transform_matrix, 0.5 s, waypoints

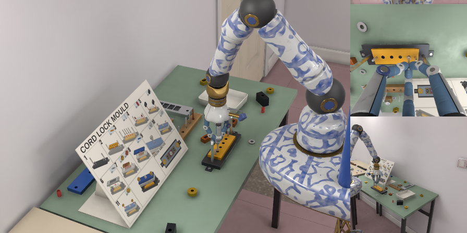R 404 5 83, 1 1 -100, 49 87 1, 2, tips 0 -9 146, 8 5 146, -7 4 146. Base. Camera -198 1341 1209, 41 -71 -57, -88 -46 -5
matrix: -0.870 0.494 0.007 0.404 0.494 0.870 0.007 0.005 -0.003 0.009 -1.000 0.083; gripper: 0.002; thumb: 0.000 -0.009 0.146; index: 0.008 0.005 0.146; middle: -0.007 0.004 0.146
base: 0.000 0.000 0.000

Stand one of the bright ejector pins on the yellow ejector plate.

matrix: -0.870 0.493 0.008 0.404 0.494 0.870 0.007 0.006 -0.003 0.010 -1.000 0.077; gripper: 0.000; thumb: 0.000 -0.005 0.144; index: 0.003 0.002 0.143; middle: -0.003 0.001 0.144
